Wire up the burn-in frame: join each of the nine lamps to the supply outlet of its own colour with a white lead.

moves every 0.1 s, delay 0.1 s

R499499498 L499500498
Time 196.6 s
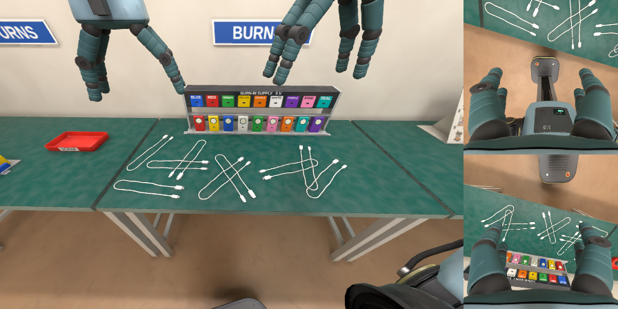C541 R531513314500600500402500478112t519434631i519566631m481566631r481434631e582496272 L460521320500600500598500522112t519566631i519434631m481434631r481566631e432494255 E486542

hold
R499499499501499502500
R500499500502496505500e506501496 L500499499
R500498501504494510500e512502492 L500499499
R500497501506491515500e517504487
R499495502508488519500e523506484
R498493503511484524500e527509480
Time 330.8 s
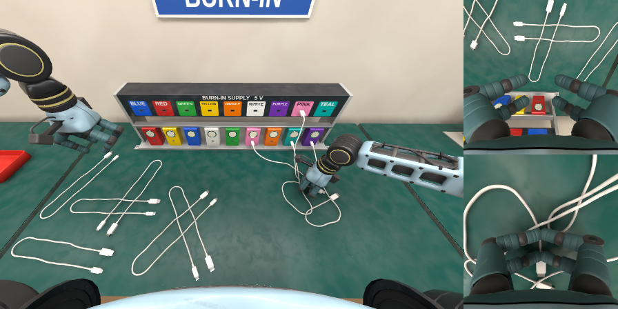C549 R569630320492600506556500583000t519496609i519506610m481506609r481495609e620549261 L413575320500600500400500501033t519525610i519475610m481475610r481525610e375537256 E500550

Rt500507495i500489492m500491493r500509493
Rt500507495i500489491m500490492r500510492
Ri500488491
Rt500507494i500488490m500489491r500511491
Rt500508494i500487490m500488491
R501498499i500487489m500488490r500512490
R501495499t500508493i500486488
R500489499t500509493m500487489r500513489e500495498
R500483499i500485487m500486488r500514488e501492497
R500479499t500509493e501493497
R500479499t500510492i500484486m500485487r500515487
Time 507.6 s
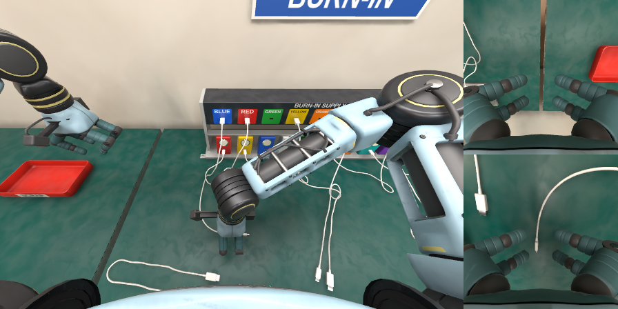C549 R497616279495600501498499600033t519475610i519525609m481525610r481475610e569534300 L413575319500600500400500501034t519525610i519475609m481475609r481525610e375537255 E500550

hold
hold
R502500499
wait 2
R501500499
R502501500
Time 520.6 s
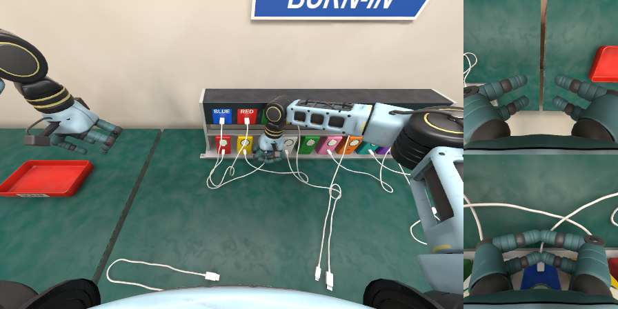C549 R534619342499599490400499501004t519488607i519509607m481509607r481491607e588546296 L413575319500600500400500501034t519525610i519475609m481475609r481525610e375537255 E500550

R501499496t500490502m500514502
R501497491m500505501r500494501
R501494484501500500500t500498500r500499500
R500492474r500501500e512491493
R498489463501502500500
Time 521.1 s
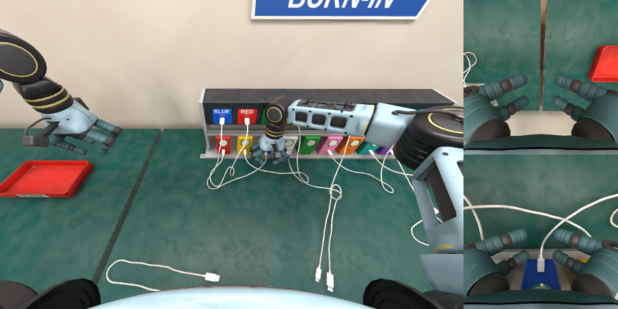C549 R534618339499599490400499501033t519475610i519524609m481525610r481475610e590544294 L413575318500600500400500501034t519525610i519475609m481475609r481525610e375537254 E500550

R492487451501507500500
R485486443501513500500
R475489442500521499500
R466493447500529499500e495490502
R459497455500535500500e482491509
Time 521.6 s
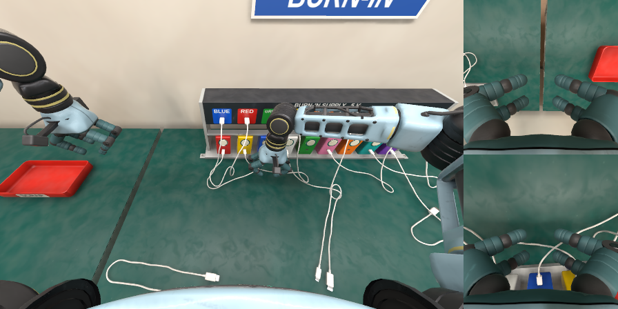C549 R528614321498600492401499515033t519475609i519525609m481525610r481475610e595540291 L413574319500600500400500501034t519525610i519475609m481475609r481525610e374537255 E500550

R454498461500538500500
R452499466500540500500
R451499468500541500500
R450499471500542500500
R450499472501542500500e457492514
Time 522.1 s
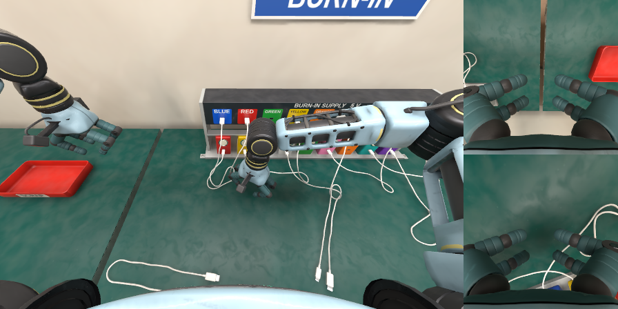C549 R510613307496600495422500562033t519475609i519525609m481525610r481475610e583537296 L413575319500600500400500501034t519525610i519475609m481475609r481525610e375537255 E500550

R450499472501542500500
R450499473501542500500
R450500473500542500500
R450500473500542500500
R453500474500540500500
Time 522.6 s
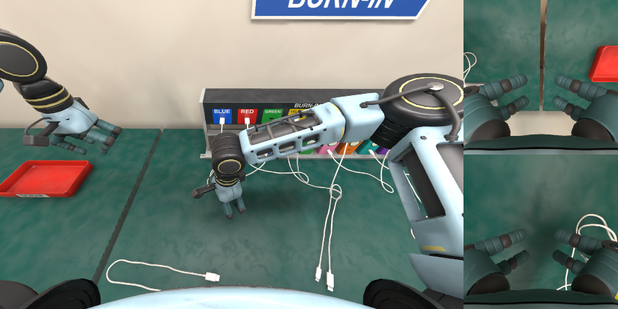C549 R491613297496600498467500594033t519475609i519525609m481525610r481475610e564535301 L413575319500600500400500501034t519525610i519475609m481475609r481525610e375537255 E500550

R457499476500537501500e453496499
R465499480500530501500
R473499484500523501500
R483499490500515501500
hold
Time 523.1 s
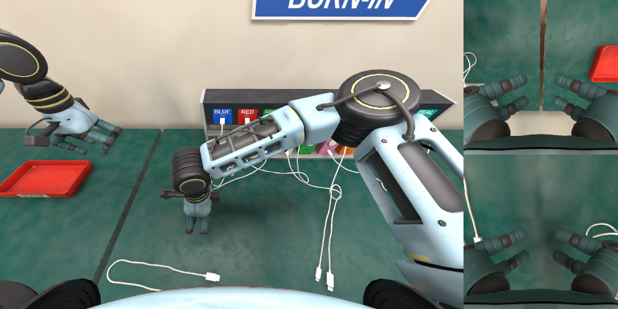C549 R476614290496600500510500600033t519475609i519525609m481525610r481475610e549534300 L413575319500600500400500501034t519525610i519475609m481475609r481525610e375537255 E500550

hold
hold
hold
hold
R501500499 B496500500
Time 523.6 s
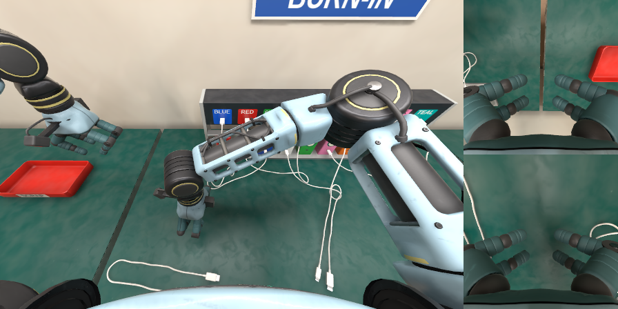C549 R474613289495600501515500599033t519475609i519525609m481525610r481475610e549534300 L413575319500600500400500501034t519525610i519475609m481475609r481525610e375537255 E500550

B486500500
B471499500
B456499500
B445499500
Rr500499500 B440499500
